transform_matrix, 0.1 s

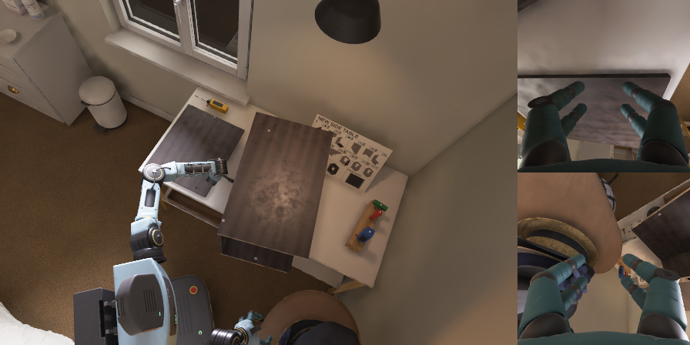R 402 -149 1248, 51 0 -86, -22 97 -13, 50, tips 19 -33 131, 19 33 131, -19 34 131, -19 -33 131. L 386 601 821, -7 27 -96, -71 -69 -14, 51, tips 19 33 131, 19 -34 131, -19 -33 131, -19 34 131. Base. Camera 311 -95 2448, 17 37 -91, 97 -23 8
right matrix: -0.831 -0.219 0.510 0.402 -0.256 0.967 -0.001 -0.149 -0.493 -0.131 -0.860 1.248; gripper: 0.050; thumb: 0.019 -0.033 0.131; index: 0.019 0.033 0.131; middle: -0.019 0.034 0.131; ring: -0.019 -0.033 0.131
left matrix: 0.700 -0.710 -0.071 0.386 -0.671 -0.689 0.273 0.601 -0.243 -0.143 -0.959 0.821; gripper: 0.051; thumb: 0.019 0.033 0.131; index: 0.019 -0.034 0.131; middle: -0.019 -0.033 0.131; ring: -0.019 0.034 0.131
base: 0.000 0.000 0.000

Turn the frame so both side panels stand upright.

right matrix: -0.831 -0.219 0.511 0.402 -0.256 0.967 -0.002 -0.149 -0.493 -0.132 -0.860 1.249; middle: -0.019 0.033 0.131; ring: -0.019 -0.034 0.131
left matrix: 0.731 -0.674 0.106 0.334 -0.666 -0.670 0.329 0.568 -0.151 -0.311 -0.938 0.818; gripper: 0.016; thumb: 0.019 0.015 0.127; index: 0.019 -0.007 0.124; middle: -0.019 -0.007 0.124; ring: -0.019 0.007 0.124
